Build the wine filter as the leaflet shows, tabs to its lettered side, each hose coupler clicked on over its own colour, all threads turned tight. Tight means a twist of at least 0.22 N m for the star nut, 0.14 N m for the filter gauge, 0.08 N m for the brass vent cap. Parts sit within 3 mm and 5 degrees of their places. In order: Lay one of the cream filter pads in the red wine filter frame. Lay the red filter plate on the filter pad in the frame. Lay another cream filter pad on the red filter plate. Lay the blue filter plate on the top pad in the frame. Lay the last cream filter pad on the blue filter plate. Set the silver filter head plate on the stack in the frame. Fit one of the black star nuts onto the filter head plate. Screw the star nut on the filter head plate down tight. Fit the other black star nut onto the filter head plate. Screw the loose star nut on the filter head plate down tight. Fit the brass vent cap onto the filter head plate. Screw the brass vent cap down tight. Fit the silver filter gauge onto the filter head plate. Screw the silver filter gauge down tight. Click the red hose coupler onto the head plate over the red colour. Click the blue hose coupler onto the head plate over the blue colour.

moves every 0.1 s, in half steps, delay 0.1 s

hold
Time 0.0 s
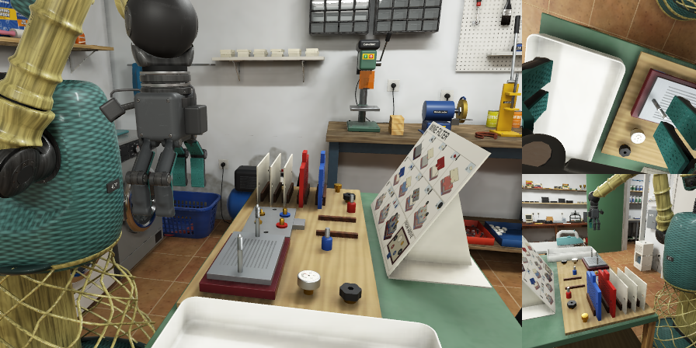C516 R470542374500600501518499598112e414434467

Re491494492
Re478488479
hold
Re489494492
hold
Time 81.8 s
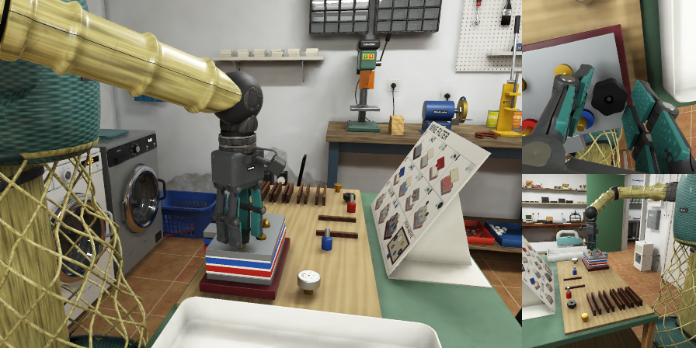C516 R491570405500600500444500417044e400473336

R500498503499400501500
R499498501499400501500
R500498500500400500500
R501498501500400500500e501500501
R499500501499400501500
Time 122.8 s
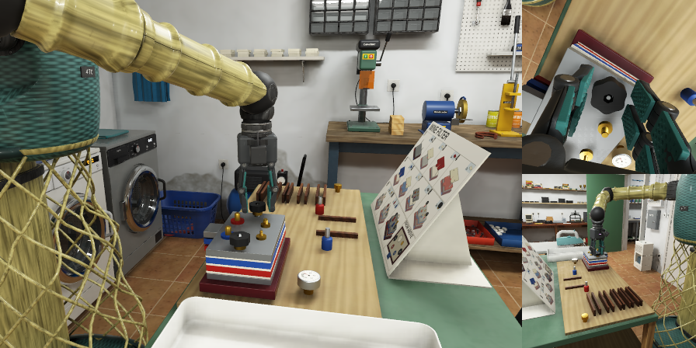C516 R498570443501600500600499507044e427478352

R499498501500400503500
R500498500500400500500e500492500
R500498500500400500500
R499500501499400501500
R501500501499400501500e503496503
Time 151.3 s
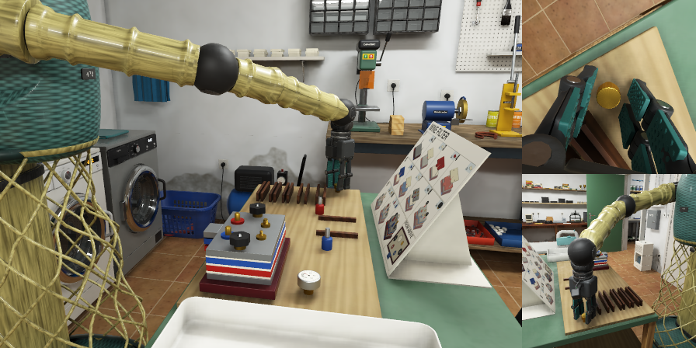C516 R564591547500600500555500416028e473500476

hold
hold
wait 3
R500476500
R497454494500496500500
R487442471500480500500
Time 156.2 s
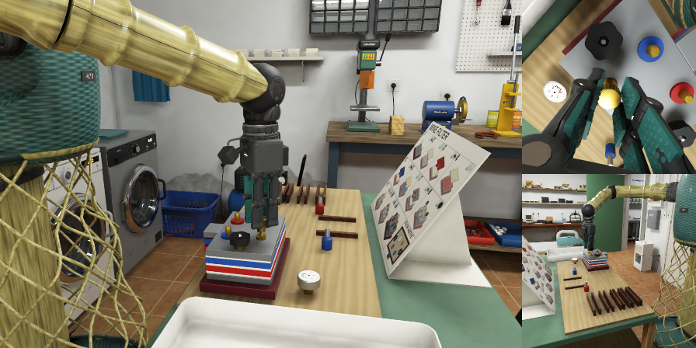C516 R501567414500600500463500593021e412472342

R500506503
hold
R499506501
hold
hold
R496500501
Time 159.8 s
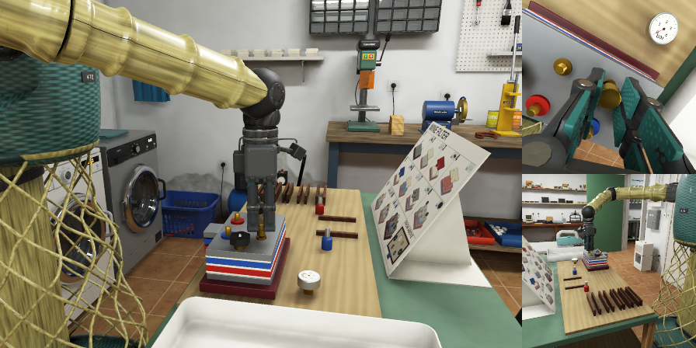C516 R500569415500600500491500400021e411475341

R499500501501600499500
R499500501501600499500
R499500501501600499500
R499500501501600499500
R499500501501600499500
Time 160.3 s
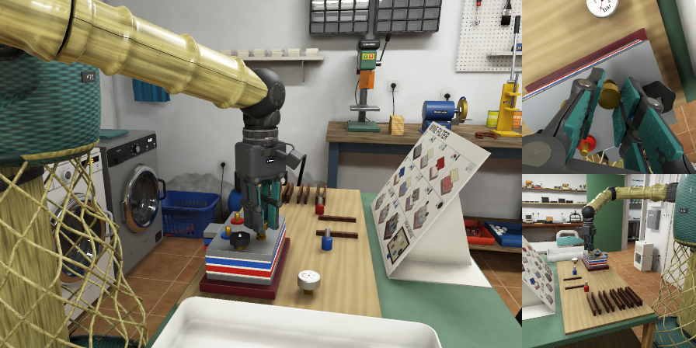C516 R500569415500600500414500448021e412475341

R500500500501600499500
R500500500500600497500
R499500501500600497500
R500500500500592497500
R500500500501556499500
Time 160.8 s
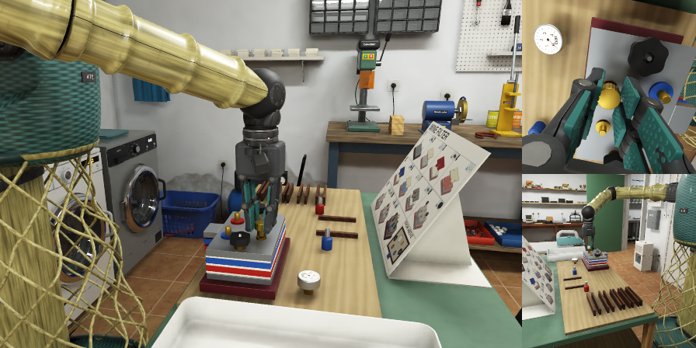C516 R500569415500600500408500538021e412474342

hold
R499500501499502499500
hold
hold
R500500500500500500510
R500500500500500500508
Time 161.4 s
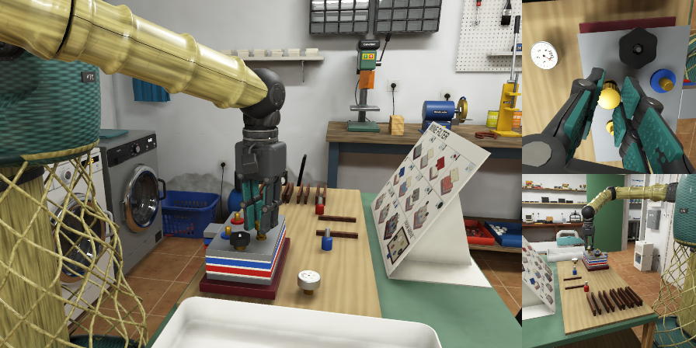C516 R500569415500600500415500553021e412474341

hold
hold
R500498503499490499500
R500498503500452500500
R499500501499414501500
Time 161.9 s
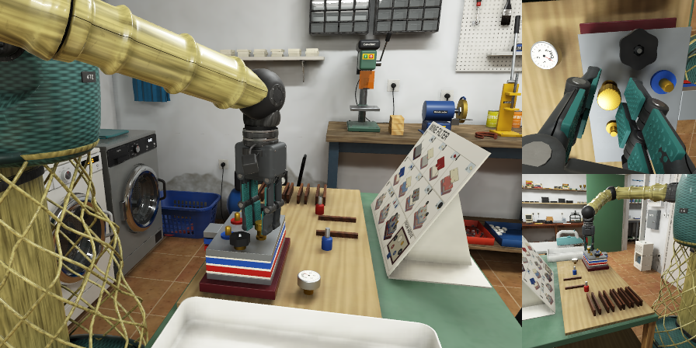C516 R500569415500600500415500552029e412474341

R499500501499400501500
R500498503499398501500
R501498499500396500500
R501498499501396501500
R500496500499396501500
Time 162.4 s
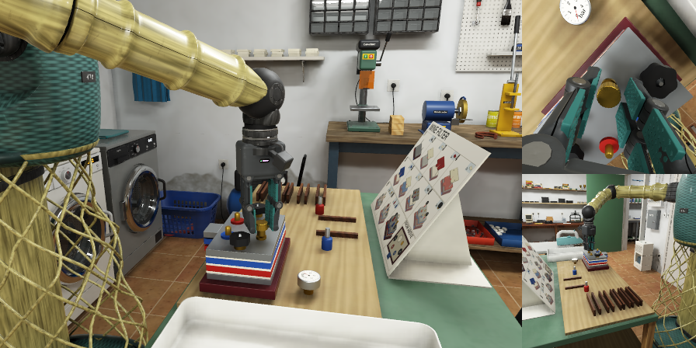C516 R500569415500600500407500464029e412472342

R500496503499396501500
R500496503499396501500
R499498501500398500500
R499500501500398500500
R500500500499396501500
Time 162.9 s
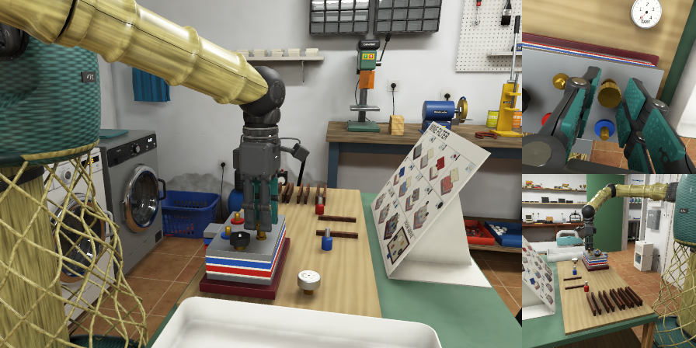C516 R500568415500600500477500403029e413469342

R500500500499396501500e486558489
R500498503499398501500
R497502497500392503500
R501498499500394500500e499502499
R500500503499396501500
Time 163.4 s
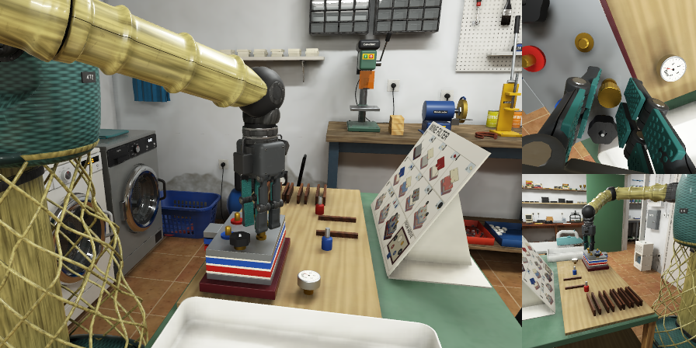C516 R500568415500600500568500427029e411475341

R499498504499396501500
R500500503499398501500e501502499
R500500500499398501500
R500500500499396501500
R500498503501396501500
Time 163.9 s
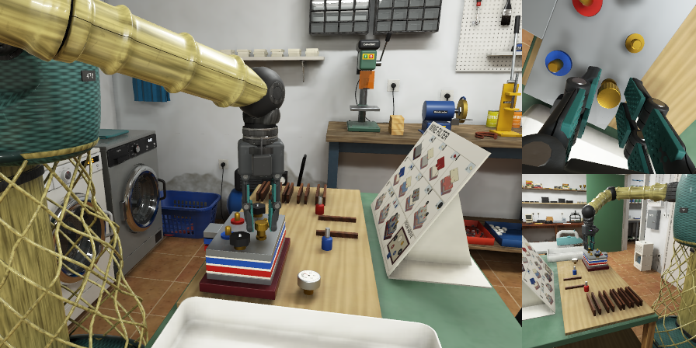C516 R500568415500600500600500505029e412475341

R500498503500406503483e499500499
R499500501499444501500
hold
R499500501500498500500
R499500501500510500500
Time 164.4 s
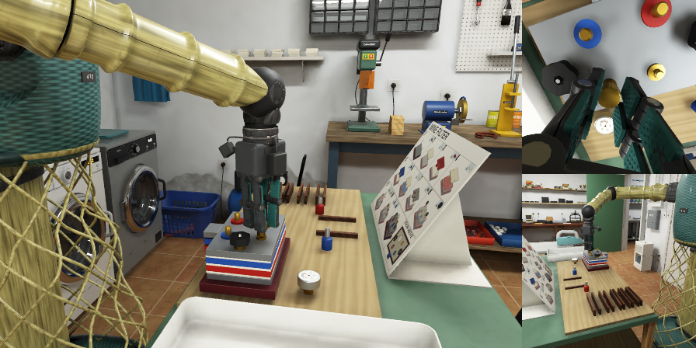C516 R500568415500600500570500571021e412474342

R499500501501548499500
R499500501501586499500
R499500501501600499500e500506500
R499500501501602499500
R499500501500604497500
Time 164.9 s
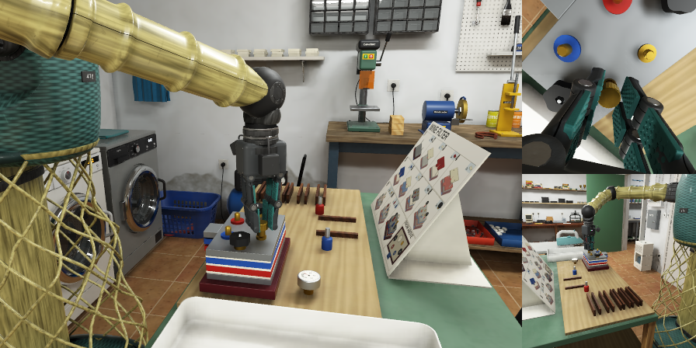C516 R500568415500600500597500526021e412474341

R499500501500604497500e497506497
R499500501500604497500
R499500501501604499500
R499500501501604499500e499506499
R499500501500602497500
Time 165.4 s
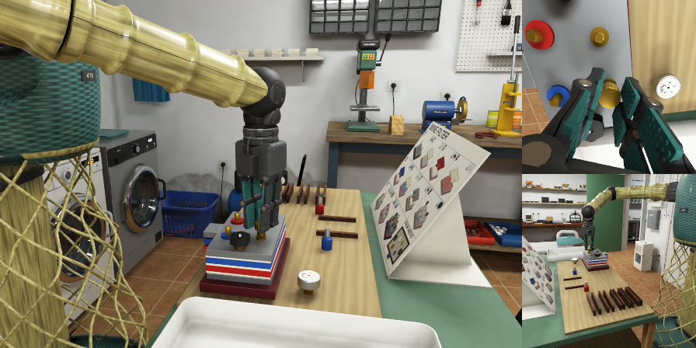C516 R500568415500600500575500434021e411475341

R499500501500602497500
R499500501501604499500
R499500501500604500500
R499500501500604500500
R499500501501604499500
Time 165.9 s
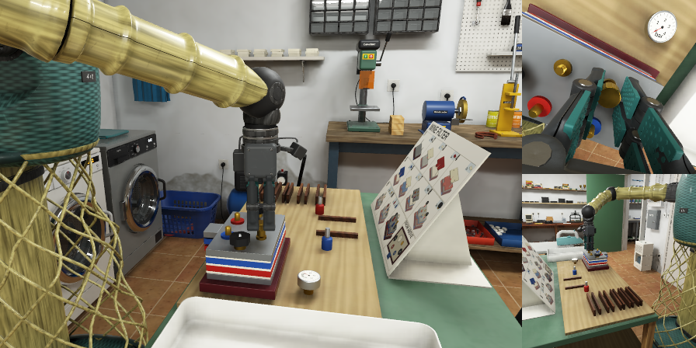C516 R500568415500600500488500401021e411475341

R499500501500604497500
R499500501500602497500
R499500501501602499500
R500500500501604499500
R500500500501604499500
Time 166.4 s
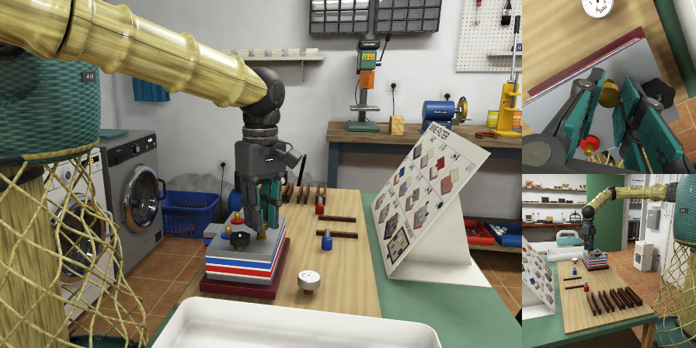C516 R500568415500600500411500454021e412474341

R500500500501604499500
R499500501500602497500
R499500501500594497500
R500500500499556499500
R500500500500518500500
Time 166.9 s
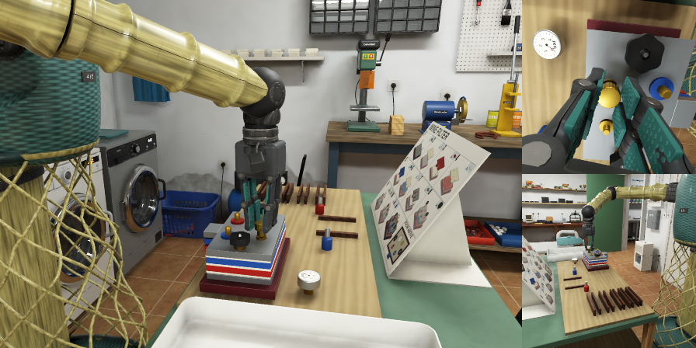C516 R500569415500600500411500545021e412474341

hold
hold
R499500501500500500510
R499500501499500499508
hold
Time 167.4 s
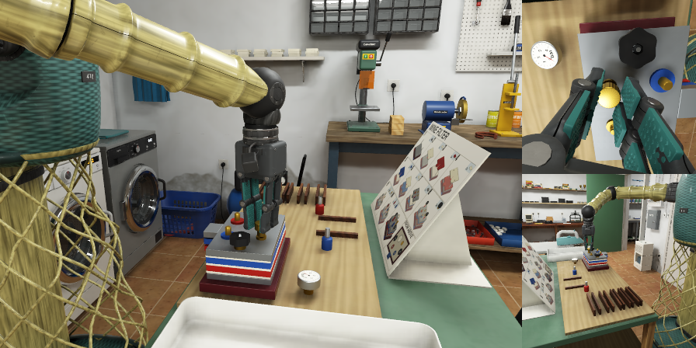C516 R500569415500600500415500553027e412474341

hold
R501498501500490500500
R501498501501452501500
R500500500500416503500
R499500501499400501500
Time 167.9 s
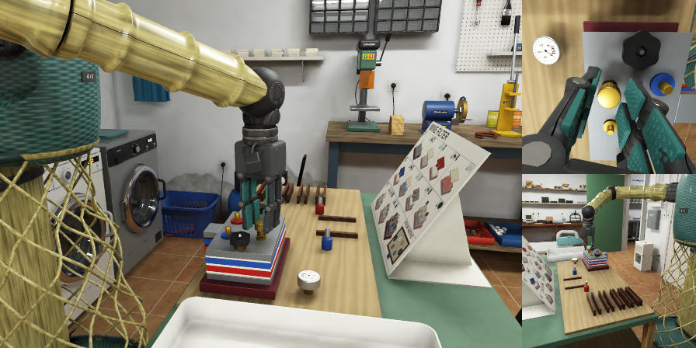C516 R500569415500600500408500539029e412473342

R500498503500396500500
R500500500500396500500
R500500500499396501500
R499498501499396501500
R500498503499398501500
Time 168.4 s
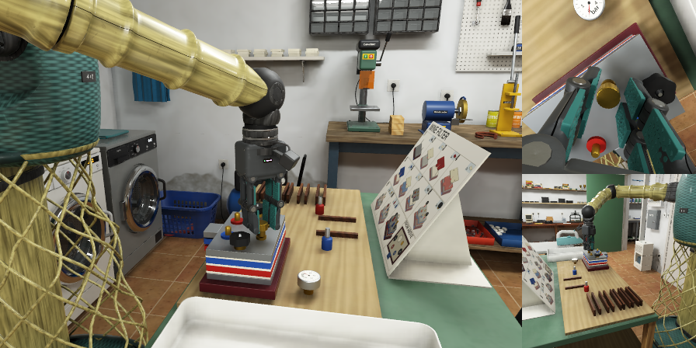C516 R500569415500600500416500446029e412471342

R500498503500398500500
R501498501500396500500
R500500500499396501500
R500500500499398501500
R499500501499398501500e484560488
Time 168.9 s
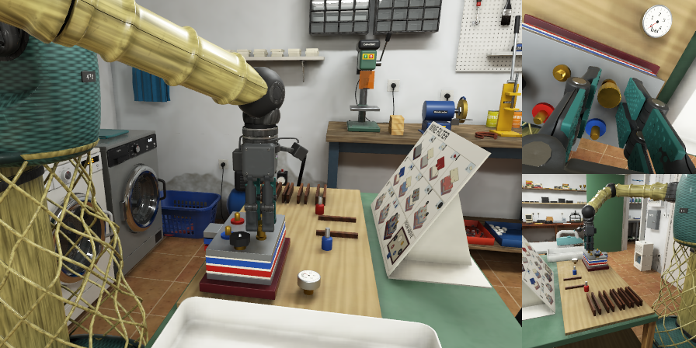C516 R500568415500600500497500400029e413468343

R499498501499396501500
R497502497500392503500
R503498500500394500500e499500499
R501500504499396501500
R499498504499396501500
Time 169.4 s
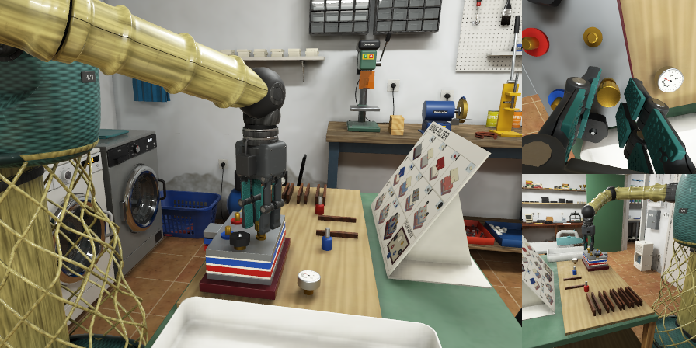C516 R501569414500600500581500441029e411475341

R499498501499398501500e499498499
R499500499500398500500
R500502500500396503500
R500498503499396501500e503500500
R500498503499406501483
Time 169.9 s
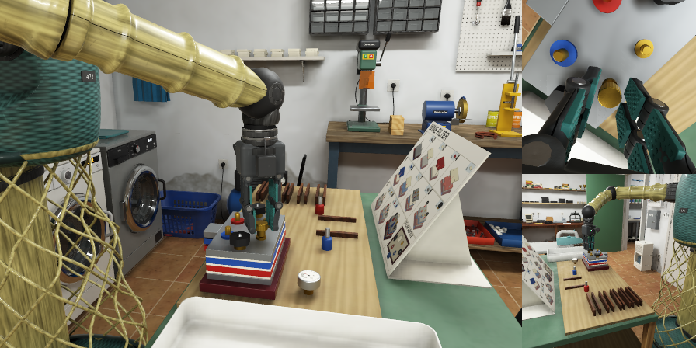C516 R500569415500600500594500534029e412474342

R499500501500444500500
hold
R499500501500498500500
R499500501500510500500
R499500501500548500500
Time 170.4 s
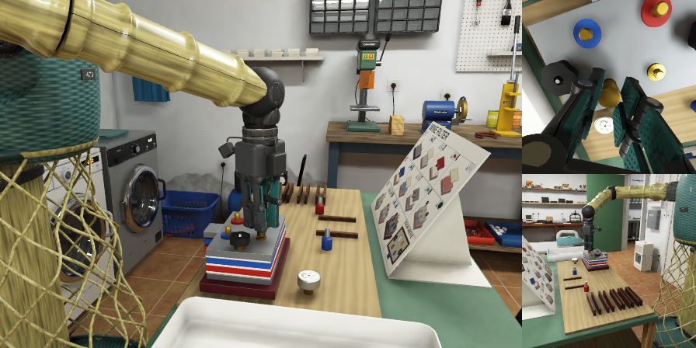C516 R500568415501600500570500571021e412474341

R499500501500586500500
R499500501500602500500e500508500
R499500501501602499500
R499500501501602499500
R499500501501604499500e499504499
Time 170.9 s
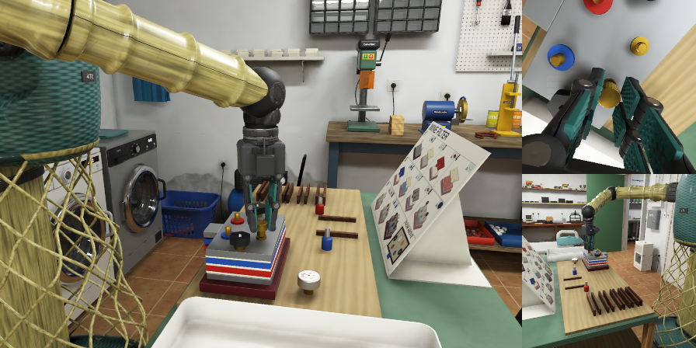C516 R500568415500600500600500507021e411474341

R499500501500604497500
R499500501500604497500
R499500501500604497500e499508499
R499500501500602500500
R499500501501602499500
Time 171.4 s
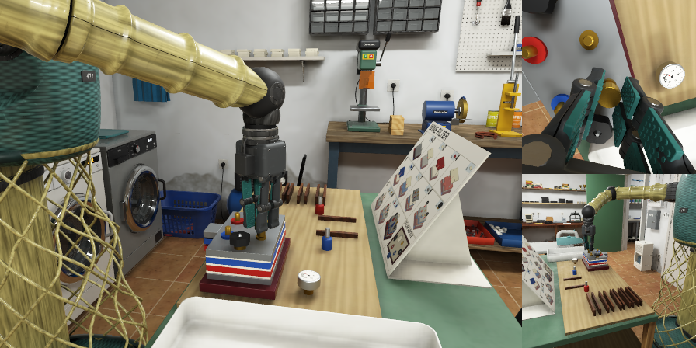C516 R500569415500600500561500421021e411475341

R499500501500604497500
R499500501501604499500
R499500501501604499500
R499500501500604500500
R499500501501604499500
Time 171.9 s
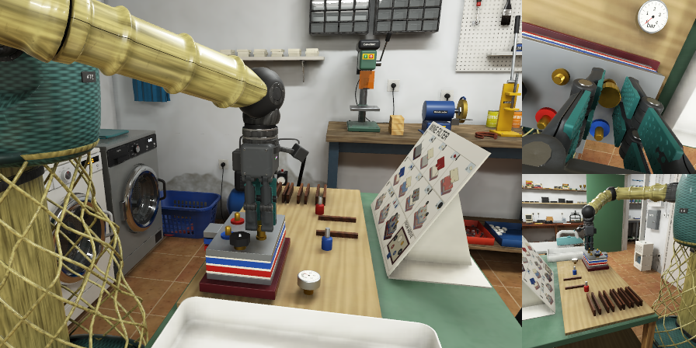C516 R500569415500600500479500402021e411475341

R499500501501604499500
R500500500501604499500
R500500500501602499500
R500500500501602499500
R500500500500604497500
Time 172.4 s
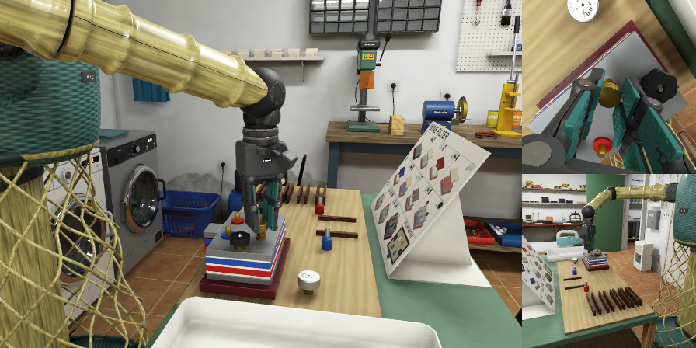C516 R500569415500600500404500472021e412475341

R499500501500604497500
R500500500500594497500
R500500500500556500500
R500500500500518500500
hold
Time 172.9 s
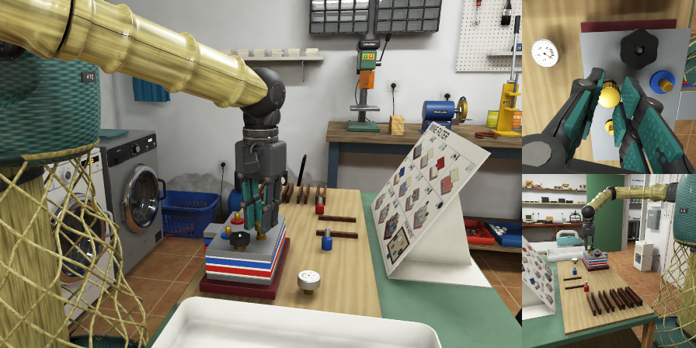C516 R500569415500600500414500552021e412474341

hold
R499500501499500499510
R499500501499500499508
R500500500500500500500
hold
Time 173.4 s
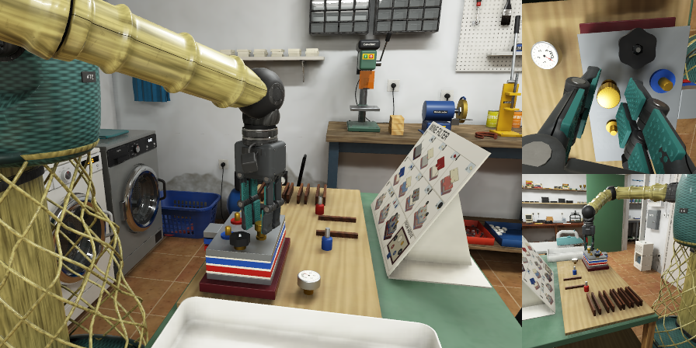C516 R500569415500600500415501552029e412474341

R500500503500490500500
R500500503500452500500
R499498501499416501500
R499498501499402501500
R500498503500400500500
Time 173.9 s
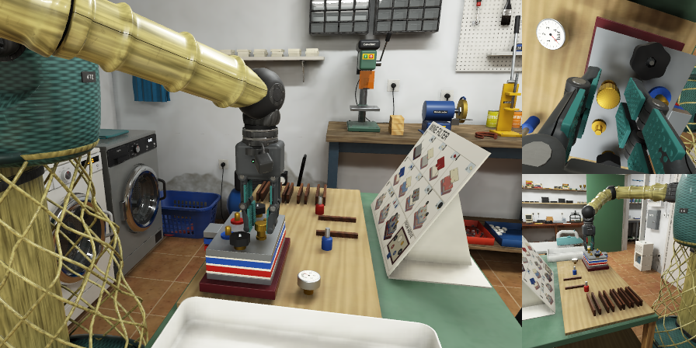C516 R500569415500600500401500512029e412473342

R501502501500398500500
R500502500499398501500
R500498500499398501500
R499498501499398501500
R499498501499398501500
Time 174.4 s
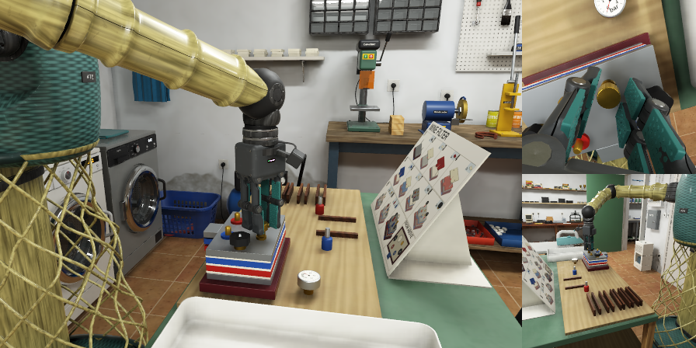C516 R500569415500600500433500426029e413471342

R501498501500398500500
R501500501501398501500
R500500500499398501500
R499500501499398501500
R499500501499398501500e484560488
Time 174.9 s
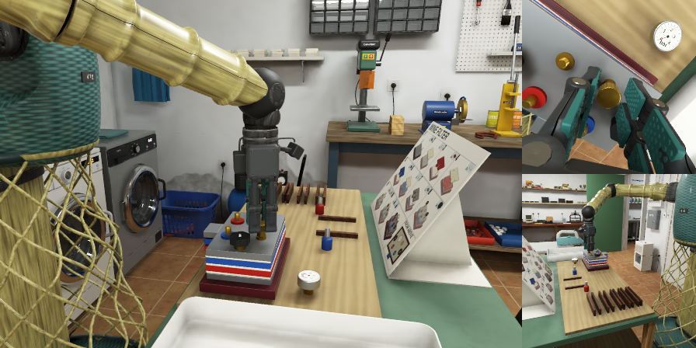C516 R500569415500600500522500403029e413468343

R500498500499398501500
R499502496499394501500
R501498501500396500500e499502499
R500498506500400500500
R499498504499398501500
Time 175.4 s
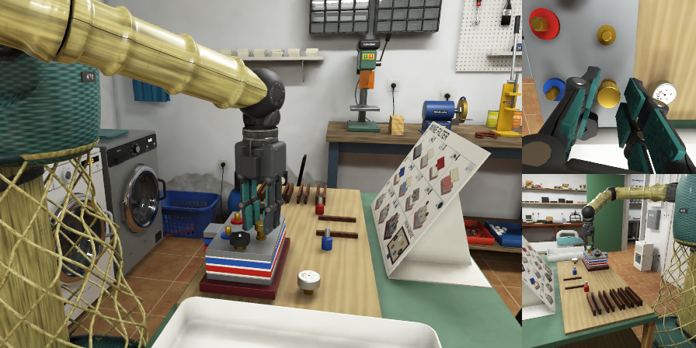C516 R500569415501600500593500462029e411475341

R500500500499398501500e503500500
R500500500499398501500
R500500500499398501500
R500498503499398501500e500500500
R500498503499400501500
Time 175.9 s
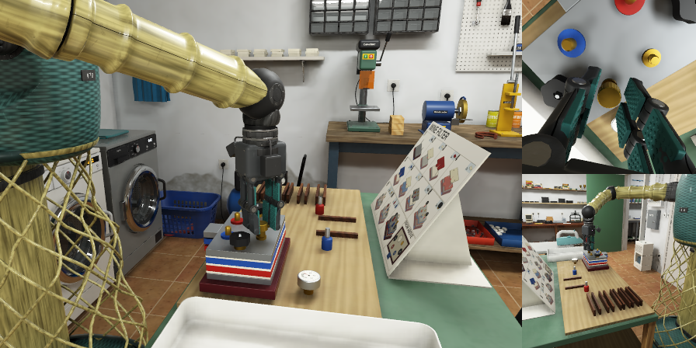C516 R501569415501600500584500554029e412474342

R499500501500400503500
R500498500500398503500
R499500501499398501500
R500500503500420500483e499500499
R500500503500462500500
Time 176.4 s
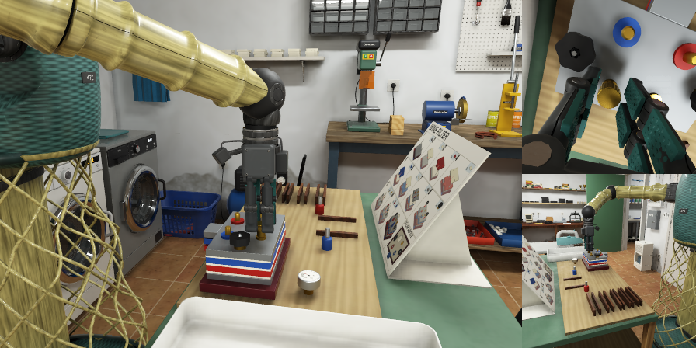C516 R500569415500600500506500600029e412472342

R500500500
R499500501500500500500
R499500501500524500500
R499500501500564500500
R499500501501592499500e500508500
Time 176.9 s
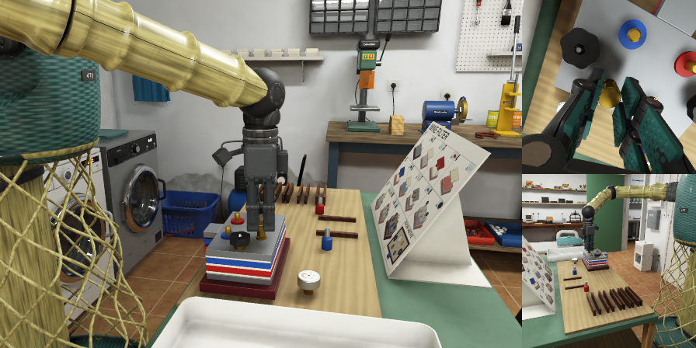C516 R500569415500600500510500599021e412473342

R499500501501602499500
R499500501501604499500
R499500501501604499500e500508500
R499500501501602499500
R499500501500602497500
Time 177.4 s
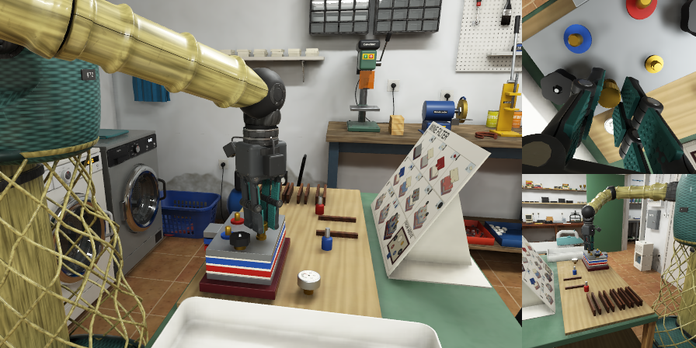C516 R500569415500600500587500549021e412474342

R499500501500602497500e497508497
R499500501501602499500
R499500501501602499500
R499500501500604497500
R499500501500604497500e497506497
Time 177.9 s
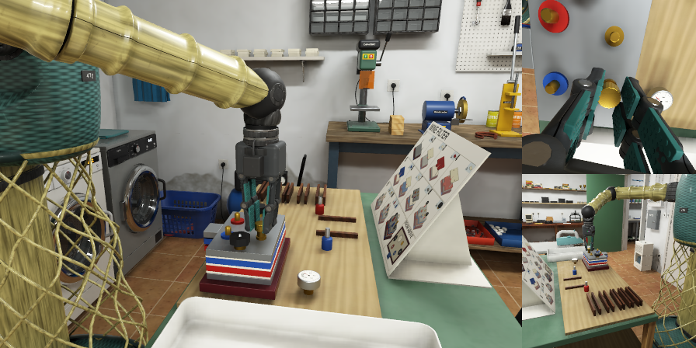C516 R500569415500600500590500457021e412475342

R499500501500602497500
R499500501500602497500
R499500501500602497500
R499500501501602499500
R499500501501602499500
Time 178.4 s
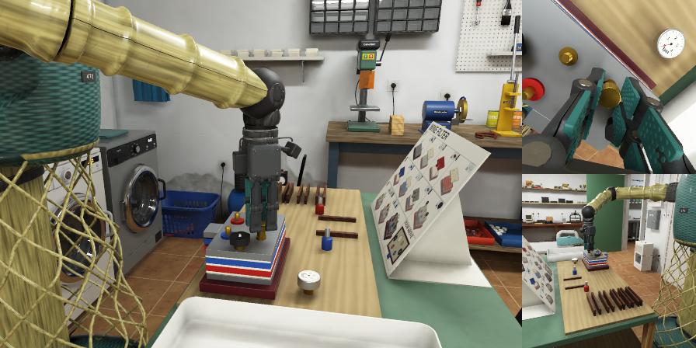C516 R500569415500600500515500401021e411475341

R499500501501604499500
R499500501501604499500
R499500501500602500500
R500500500501602499500
R500500500501604499500
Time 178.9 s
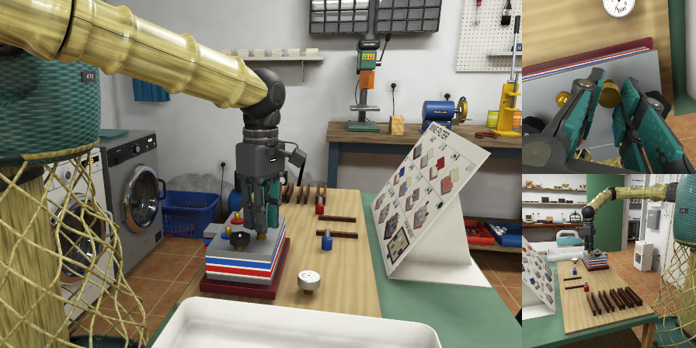C516 R500569415500600500434500425021e412475341

R500500500501604499500
R499500501500596497500
R499500501499578499500
R500500500500554500500
R500500500501528501500
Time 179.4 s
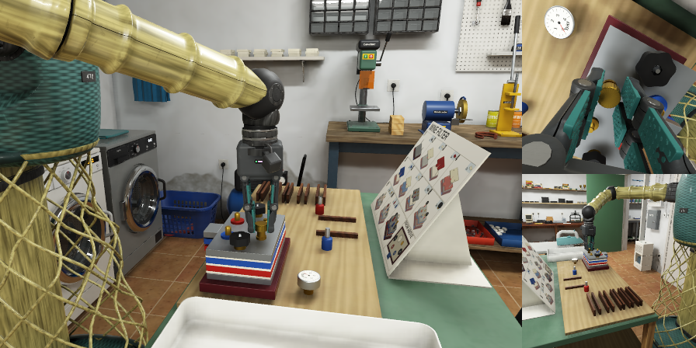C516 R500569415501600500400501507022e412474341

R500500500500510500500
hold
hold
R500500500500520500500
R500500500500542500500
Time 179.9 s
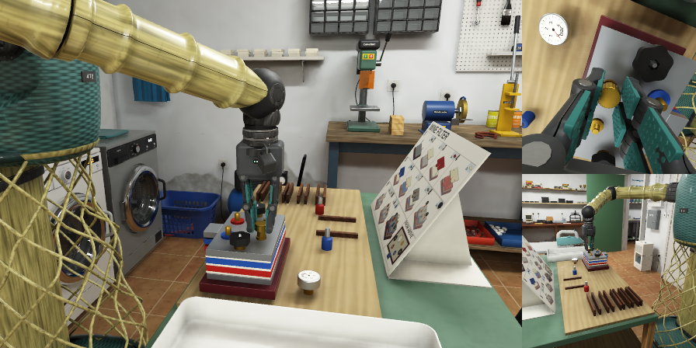C516 R500569415500600500401500516021e412474341

R500500500499550499500
R499500501499546499500
R499500501500530500500
hold
hold
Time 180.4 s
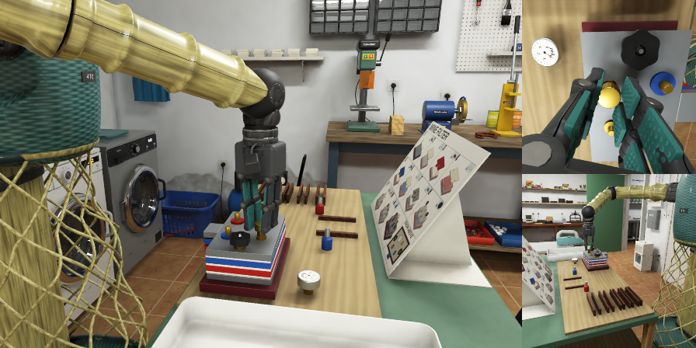C516 R500569415500600500413500549021e412474342

R500500500500502500510
hold
hold
hold
R500496503
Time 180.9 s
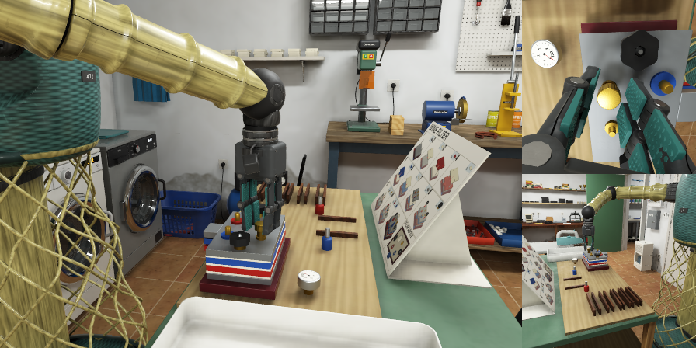C516 R500569414500600500413500550031e412474342

R500480503500496500500
R503466500500488500505
R514468491500462500500
R525480485499434501509
R532492481499418501500
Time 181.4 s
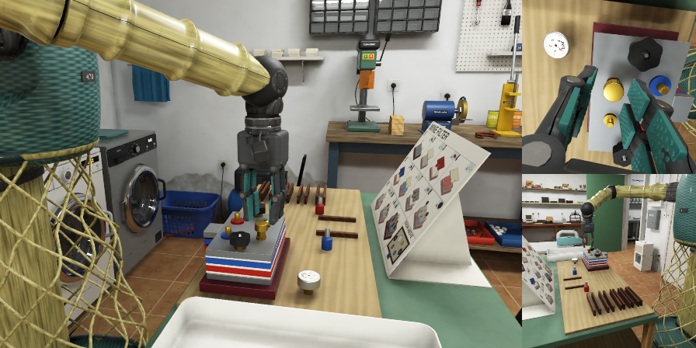C516 R502563413500600500405500531039e411471341

R535500478499414501504
R535504478500412500500
R534506480500410500505
R532512481500410500500
R531518483499412501504
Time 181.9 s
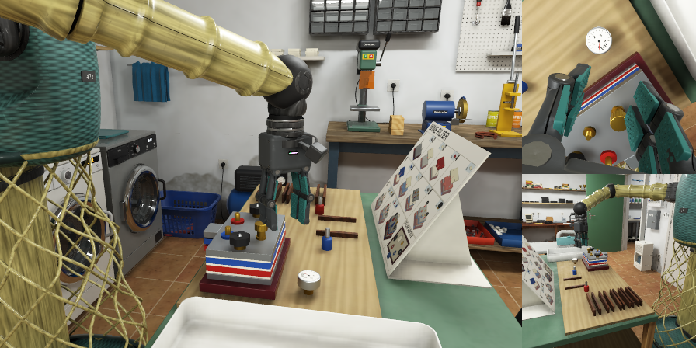C516 R512564407500600500413500451050e415470344

R529524484499412501500
R527528484500410500500
R522530486500410500500
R520532488499412499500
R517534491499412499500
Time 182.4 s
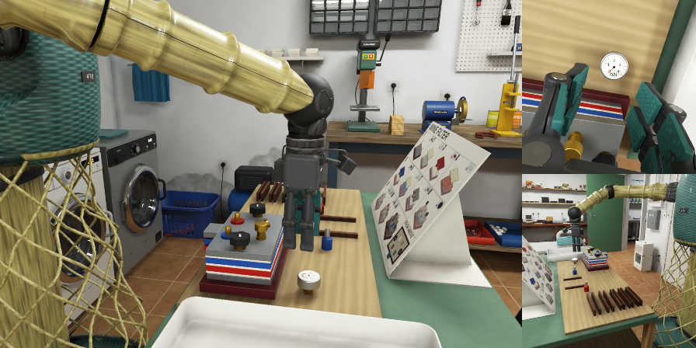C516 R519572403500600500478500402054e420472347

R513536493500412500500
R510536496500416500500
R508534497500426500500
R504530499500452500500
R501526499500476500500
